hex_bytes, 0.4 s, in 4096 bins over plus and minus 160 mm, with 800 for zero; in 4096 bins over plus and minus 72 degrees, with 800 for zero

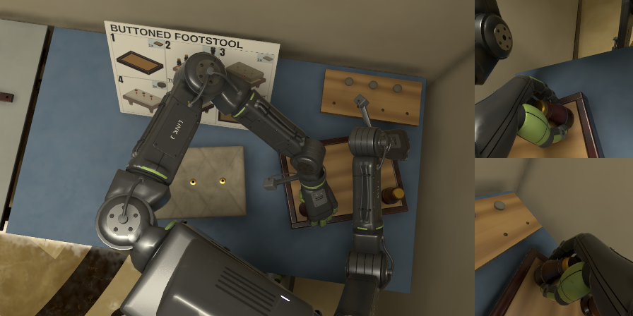R 388 1154 245, 0 100 0, 98 0 18, 37, tips 15 21 124, 21 73 126, 4 73 125, -12 67 122, -27 69 109. L 185 1155 76, -1 100 1, -40 -1 91, 38, tips 17 -20 124, 21 -73 125, 4 -74 126, -12 -68 122, -28 -70 109. Base. Camera 1236, 0 98 18, 100 0 0

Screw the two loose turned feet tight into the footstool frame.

7FF8098047F58028D59287FD78281180887080D7FE85D80E80082E8007FF82F8008087FD8008087FF8D68E981B90482F80876381780078D81C8007D28007FF7D1800800800800
